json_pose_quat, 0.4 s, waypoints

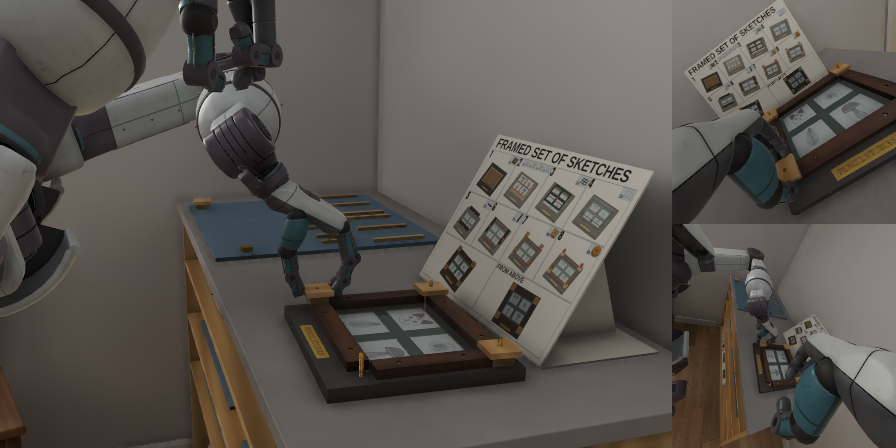R 342 -444 384, 0 0 -100, 71 71 0, 16, tips 24 32 133, 26 84 135, 8 55 93. L 564 -93 61, 0 0 -100, -99 16 0, 39, tips 22 -27 153, 30 -87 154, 6 -87 155. Base. Camera 167 -1109 427, 38 89 -24, 92 -39 0
{"right": {"position": [0.342, -0.444, 0.384], "rotation": [0.001, -0.382, -0.924, -0.001], "gripper": 0.016, "thumb": [0.024, 0.032, 0.133], "index": [0.026, 0.084, 0.135], "middle": [0.008, 0.055, 0.093]}, "left": {"position": [0.564, -0.093, 0.061], "rotation": [0.001, 0.647, -0.763, -0.002], "gripper": 0.039, "thumb": [0.022, -0.027, 0.153], "index": [0.030, -0.087, 0.154], "middle": [0.006, -0.087, 0.155]}, "base": [0.000, 0.000, 0.000]}

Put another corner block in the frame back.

{"right": {"position": [0.343, -0.444, 0.384], "gripper": 0.015, "index": [0.025, 0.084, 0.135], "middle": [0.009, 0.055, 0.093]}, "left": {"position": [0.564, -0.093, 0.055], "rotation": [0.001, 0.650, -0.760, -0.001], "gripper": 0.025, "thumb": [0.023, -0.040, 0.151], "index": [0.030, -0.079, 0.153], "middle": [0.006, -0.083, 0.153]}}
